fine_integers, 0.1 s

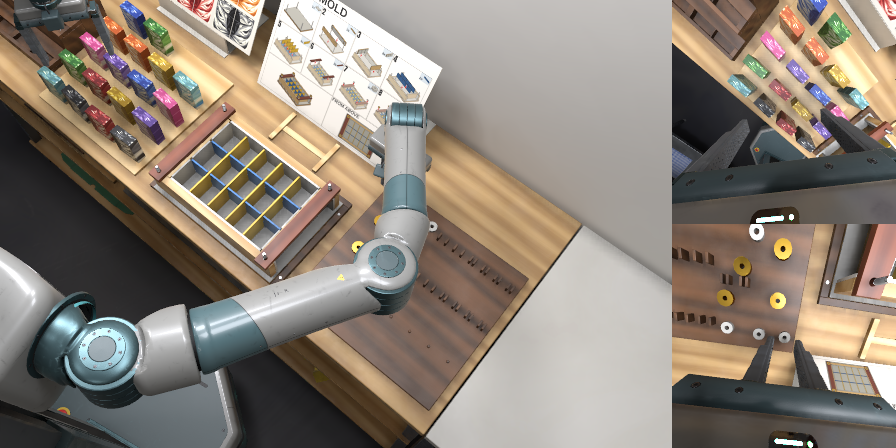R 712 -418 66, 0 0 -100, 21 98 0, 36. L 599 306 223, 0 0 -100, 64 -76 0, 128. Camera 45 -619 1379, 36 19 -91, 47 -88 0
71187,-41786,6573,3312,31227,15,3596,59863,30628,22277,29495,10778,-85,12800

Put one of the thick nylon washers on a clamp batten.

71210,-41622,4258,3309,31230,-2,3597,59887,30614,22264,29499,10777,-84,12800
